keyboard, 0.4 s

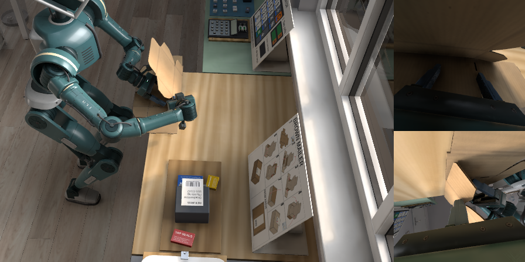R -68 1349 1356, -28 49 83, -95 2 -32, 0. L -116 1398 1419, 84 51 -19, -21 -1 -98, 85. Base. Camera 1417, 1 75 66, 100 -2 0

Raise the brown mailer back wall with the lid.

R> d1 r2 w3 i1 e1
